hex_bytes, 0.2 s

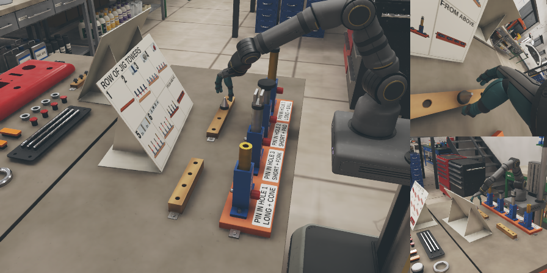R 66 564 1150, 0 100 0, -49 0 87, 63, tips 12 1 105, 18 77 106, 4 77 106. Base. Camera 1521, 0 54 84, 100 0 0

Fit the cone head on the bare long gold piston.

7F38079368008008007938018568008007B380080079D800800800800
